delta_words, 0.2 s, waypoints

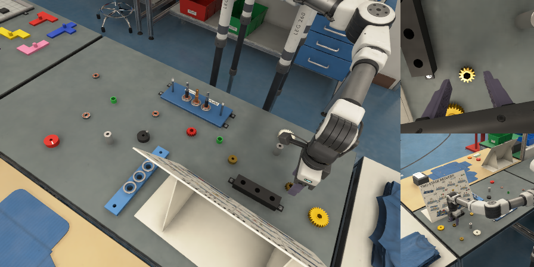R 320 620 329, 0 100 0, 41 0 91, 54. Base. Camera 662, 7 79 61, 100 -9 0

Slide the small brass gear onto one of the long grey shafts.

R tipaway 0 B500500500
